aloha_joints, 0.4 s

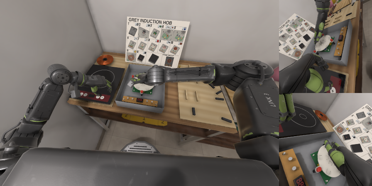R joints 86 26 -98 113 47 -69 75, 456 5 88, 0 0 -100, 93 38 0, 28, tips 60 102 74, 26 142 98, 4 147 108, -18 142 100, -42 115 92. L joints 18 47 -7 125 71 -85 -16, 399 224 108, 3 -1 -100, -59 81 -3, 37, tips 15 -21 124, 23 -73 125, 7 -72 125, -10 -40 66, -22 -39 60. Torso joints 441. Base. Head 3 55. Camera 95 5 550, 57 3 -82, 5 -100 0
[0.316, 0.827, -0.130, 2.175, 1.244, -1.489, -0.274, 0.38, 0.015, -0.021, 0.124, 0.023, -0.073, 0.125, 0.007, -0.072, 0.125, -0.010, -0.040, 0.066, -0.022, -0.039, 0.060, 1.504, 0.446, -1.718, 1.973, 0.815, -1.210, 1.312, 0.29, 0.060, 0.102, 0.074, 0.026, 0.142, 0.098, 0.004, 0.147, 0.108, -0.018, 0.142, 0.100, -0.042, 0.115, 0.092, 0.441, 0.000, 0.000, 0.000, 0.048, 0.957]

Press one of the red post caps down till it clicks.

[0.316, 0.827, -0.131, 2.174, 1.244, -1.489, -0.274, 0.38, 0.015, -0.021, 0.124, 0.023, -0.073, 0.125, 0.007, -0.072, 0.125, -0.010, -0.040, 0.066, -0.021, -0.039, 0.060, 1.504, 0.446, -1.718, 1.973, 0.815, -1.210, 1.312, 0.00, 0.034, 0.056, 0.087, 0.017, 0.054, 0.127, 0.006, 0.044, 0.084, -0.010, 0.040, 0.081, -0.024, 0.043, 0.083, 0.441, 0.000, 0.000, 0.000, 0.049, 0.957]
